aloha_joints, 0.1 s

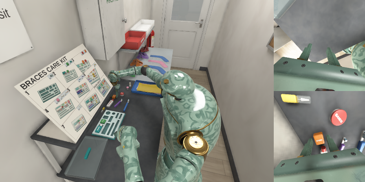R joints 94 72 -86 78 -113 95 -95, 532 -503 22, 4 13 -99, -95 33 0, 45. L joints 98 47 -73 130 139 -126 66, 409 170 124, -2 -2 -100, -88 -47 2, 50. Torso joints 194. Base. Camera 400 583 887, -6 -80 -60, -100 7 0
[1.715, 0.812, -1.278, 2.267, 2.434, -2.204, 1.151, 0.46, 1.632, 1.260, -1.497, 1.357, -1.974, 1.656, -1.662, 0.41, 0.194, 0.000, 0.000, 0.000]

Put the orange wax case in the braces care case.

[1.715, 0.812, -1.278, 2.267, 2.434, -2.204, 1.151, 0.46, 1.631, 1.257, -1.497, 1.352, -1.973, 1.655, -1.663, 0.39, 0.194, 0.000, 0.000, 0.000]
